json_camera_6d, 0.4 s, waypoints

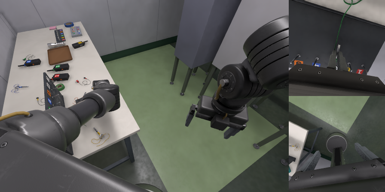R 201 104 425, 0 65 76, 94 27 -23, 110. L -428 108 725, -85 45 -27, 52 65 -55, 7. Base. Camera 744, 0 -65 -76
{"right": {"position": [0.201, 0.104, 0.425], "rotation": [0.354, -0.714, 0.604, 0.935, 0.270, -0.229], "gripper": 0.110}, "left": {"position": [-0.428, 0.108, 0.725], "rotation": [0.072, 0.608, 0.791, 0.522, 0.652, -0.549], "gripper": 0.007}, "base": [0.000, 0.000, 0.000]}

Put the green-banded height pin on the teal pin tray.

{"right": {"position": [0.201, 0.104, 0.425], "rotation": [0.355, -0.715, 0.603, 0.935, 0.271, -0.229], "gripper": 0.110}, "left": {"position": [-0.391, 0.052, 0.701], "rotation": [0.072, 0.607, 0.791, 0.523, 0.653, -0.548], "gripper": 0.005}, "base": [0.000, 0.000, -0.001]}
